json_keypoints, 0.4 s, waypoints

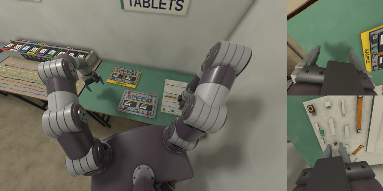R 271 -347 43, 0 0 -100, 90 -43 0, 27. L 546 242 87, 1 0 -100, 50 -87 1, 94. Base. Camera 10 -15 719, 51 -11 -85, -21 -98 0
{"right": {"points": [270.6, -347.1, 163.3, 249.7, -336.8, 43.3, 292.1, -357.1, 43.3]}, "left": {"points": [545.3, 242.5, 207.0, 574.6, 192.6, 87.4, 518.0, 291.6, 86.6]}, "base": [0.0, 0.0, 0.000]}

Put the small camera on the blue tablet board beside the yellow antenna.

{"right": {"points": [271.6, -347.2, 147.8, 249.7, -336.9, 28.0, 292.1, -357.2, 27.6]}, "left": {"points": [545.1, 242.7, 207.0, 574.4, 192.8, 87.4, 517.8, 291.8, 86.6]}}
